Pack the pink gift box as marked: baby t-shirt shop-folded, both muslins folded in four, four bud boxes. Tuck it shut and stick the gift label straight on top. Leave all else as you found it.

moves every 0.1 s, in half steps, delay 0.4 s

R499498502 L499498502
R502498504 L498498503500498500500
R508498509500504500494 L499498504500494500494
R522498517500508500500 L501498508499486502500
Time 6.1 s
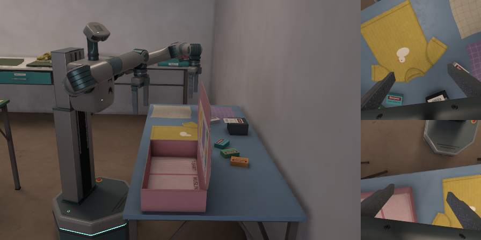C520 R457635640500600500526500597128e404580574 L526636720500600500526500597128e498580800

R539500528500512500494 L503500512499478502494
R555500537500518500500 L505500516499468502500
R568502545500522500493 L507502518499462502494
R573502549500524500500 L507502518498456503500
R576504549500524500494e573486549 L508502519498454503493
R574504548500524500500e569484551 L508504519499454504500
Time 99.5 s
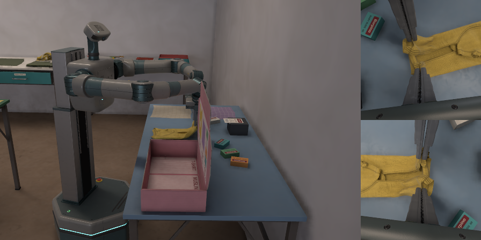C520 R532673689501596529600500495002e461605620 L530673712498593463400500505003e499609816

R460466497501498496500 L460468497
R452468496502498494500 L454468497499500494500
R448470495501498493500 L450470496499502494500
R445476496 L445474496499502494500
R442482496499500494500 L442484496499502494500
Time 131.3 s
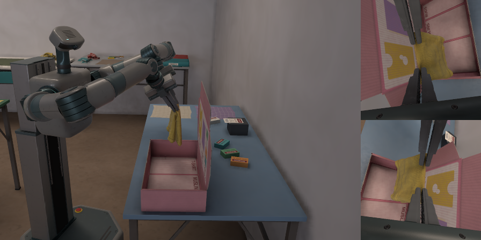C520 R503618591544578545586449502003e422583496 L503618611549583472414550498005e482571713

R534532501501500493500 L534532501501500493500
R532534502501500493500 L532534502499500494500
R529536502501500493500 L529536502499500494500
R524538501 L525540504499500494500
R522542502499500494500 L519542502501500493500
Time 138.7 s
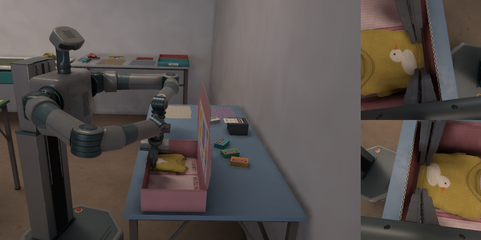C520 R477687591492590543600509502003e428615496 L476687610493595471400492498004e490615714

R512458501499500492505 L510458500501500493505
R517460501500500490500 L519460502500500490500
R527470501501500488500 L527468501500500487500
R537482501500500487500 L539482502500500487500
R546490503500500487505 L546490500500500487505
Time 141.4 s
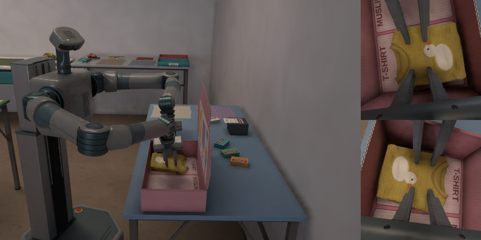C520 R498686591510589544599488502030e432615501 L498687611512595471401512498030e490614715

R520498500501500496500 L520498500501500496500
R517498501 L520498500
R517498501 L517498501501500496500
R514498501500500497500 L514498501
R512498501
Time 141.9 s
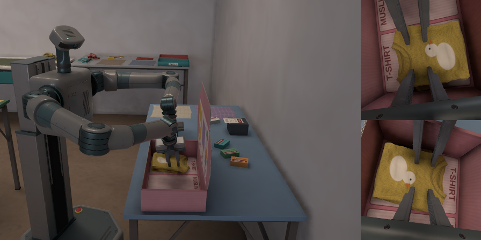C520 R502687591511589544599486502030e434616502 L501687611513595471401513498030e490613715

L504498501
hold
hold
hold
R497492500 L499492502
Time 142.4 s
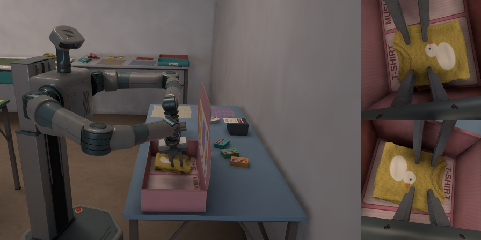C520 R505687591513589544599485502030e435616503 L505687611515595471401515498030e490613715

R497484500 L499484502
R497468500 L497468500
R497452500 L496452499
R493432499 L493434499
R487418500 L487420500
R482410501 L483410499e497446500
R477408500 L477406500
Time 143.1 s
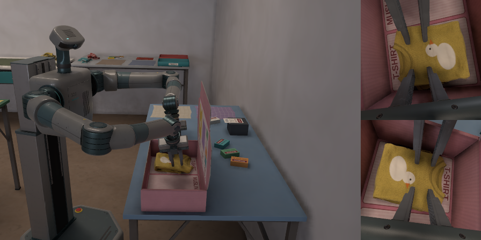C520 R505685591513589544599485502030e435615503 L505685611515595471401515498030e490612715

R472408501 L470406500
R464408500 L464408500
R460410499e483448489 L460410499
R457414500 L457416500500500500500
R460426499 L460426499
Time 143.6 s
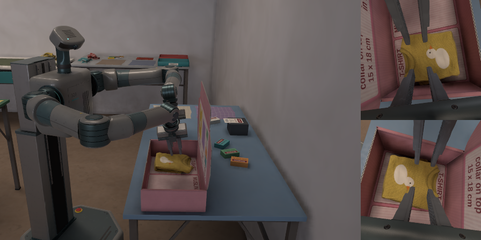C520 R503669591513589544599484502030e433607502 L503670611515594471401516498030e490603715

R464440500 L463440502
R472456501 L472456501
R479470501 L480470500
hold
hold
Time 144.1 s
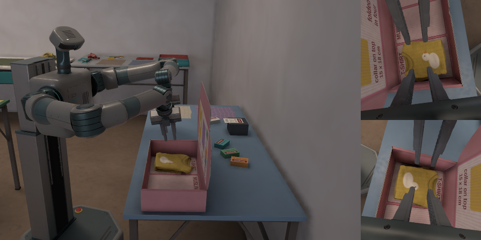C520 R496652591513589544599484502030e429597499 L495652611516594471401516498030e488592715

hold
hold
B500501500
B499505500
B497511499
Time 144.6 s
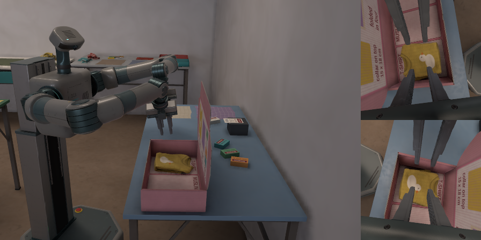C520 R492646591513589544599484502030e427594498 L491646611515594471401516498030e488588715

B495518499
B493524499
B491529500
B490534499
B489539499
B488544498
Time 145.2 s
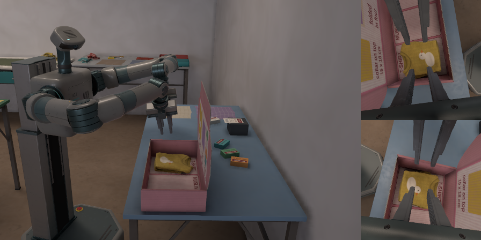C520 R492646594513589544599484502030e427594502 L491646614515595471401516498030e488588719

B486549499
B485553499
B484557499
B483560498
B482563498
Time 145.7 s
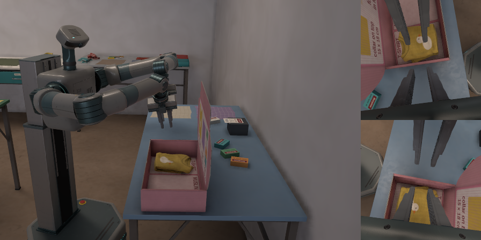C520 R491646614513589544599484502030e426594521 L491646634515595471401516499030e488588738

B481566498
B481568498
B481570498
B480571498
B480571498
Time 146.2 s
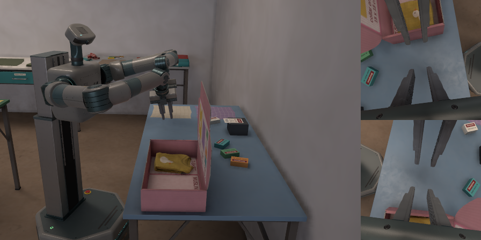C520 R491646646513589544599484501030e425594553 L491646666515594471401516499030e488588770

B480571498
B480571498
B480571498
B480569498
B481567498
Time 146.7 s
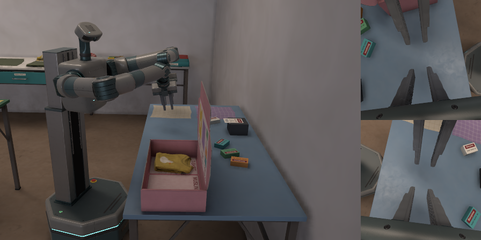C520 R491646684514589544599485500030e424594592 L491646704515594471401516500030e489588808

B482564498
B483562498
B483559498
B484555498
B486551499
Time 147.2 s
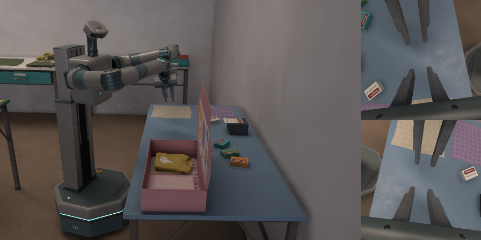C520 R491646722514589544599484500030e424594630 L491646742515594471401516501030e490588846

B487546499
B488542499
B490537499
B491532499
B493526499
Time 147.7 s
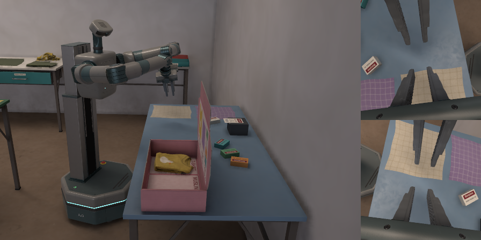C520 R491646754514589543599484499030e424594662 L491646774514594470401516501030e491588877

B494520499
B496514499
B497508500
hold
hold
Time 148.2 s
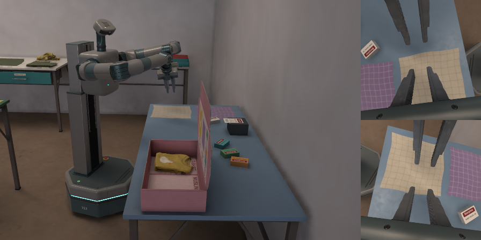C520 R492646773515589543599485499030e424594682 L492646793514594470401516502030e492588896

hold
hold
hold
R495498504497496500500 L501498508500504500500
R489498504497492500500 L503498515502508501500
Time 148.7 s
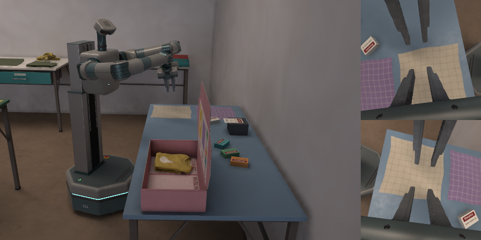C520 R492646777515589543599484499030e423594686 L492646797514594470401516502030e492588901

R481498505494482501500 L511498529503514502500
R471498508490474503500 L515498542506522505500
R463498512488466503500 L521498554508530506500
R459498517486460505503 L525498562511536506503
R457498520484456505500 L527498564511538506500
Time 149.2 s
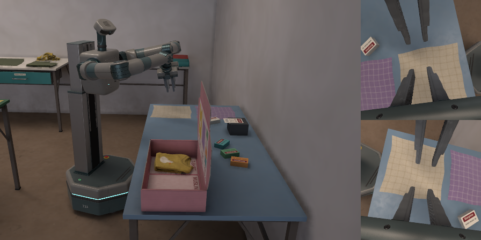C520 R491646777514589543599485500030e424594686 L492646797514595471401515504030e492589901

R457498520484454505500 L526498561511540506500
R457498520484454505500 L526498555511540506500
R457498520484454505500 L526498548511540506500
R460498519484454505500 L523498538511540506500
R461498521484454505500e536482548 L522498530511540506500
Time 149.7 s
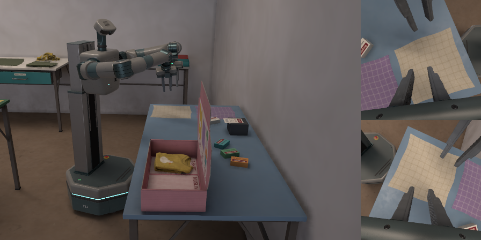C520 R484646779502593538596488525033e427592690 L497646808504596474404511525033e491592909

R463500522485456503500 L521500519509540505500
R462500523487456500500 L520500510509542502500e509498469
R465502526489454494500 L519502502508544496500
R466504527492454491500 L520502498508546493500
R471508531494452488500 L521506496506546492500
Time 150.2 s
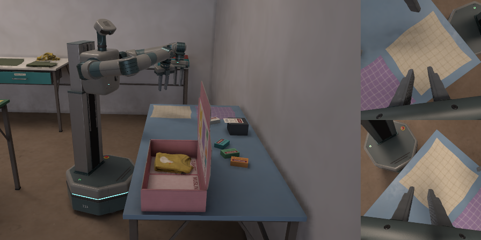C520 R476646783489596525583495556033e434589698 L502646817493598481414504552033e490594912

R471510534494454488500 L522510494505546491500
R473514538494454488500 L523514493505546491500
R475516539494454488500 L525516491505546491500
R475518542494454488500e523500536 L525518491505546491500
R477520543496454489500 L524520488505546491500
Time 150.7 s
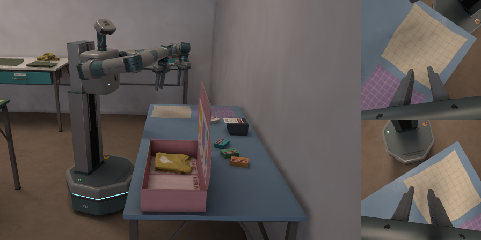C520 R469647789486598513560498580033e439587705 L507647818490599490435501576033e492594906

R477522546494454488500 L524522486503546490500
R479524547494454488500 L524522486503546490500
R482522547496456489500 L522522484505542491500
R484520541497462490500 L521520483505538491500
R487516530498472493500 L514516485503528492500
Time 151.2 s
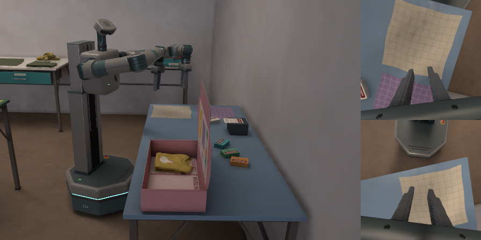C520 R465650797492600505531497595033e444587713 L512650817493600496463502593033e493596900

R491510521499480494500 L509510489501520496500
R493506512
hold
L498500499501502498500
hold
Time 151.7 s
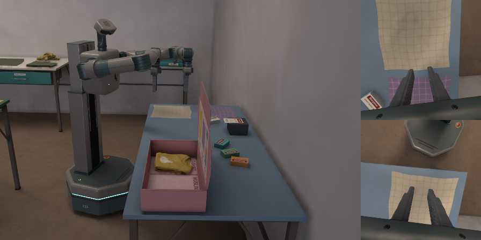C520 R461655806499600501502499600033e449588722 L517655814499600499492500600033e495598895

hold
L498498499500500500500
R498500499 L500500497
R497506500 L502506497
R499520502 L506520495
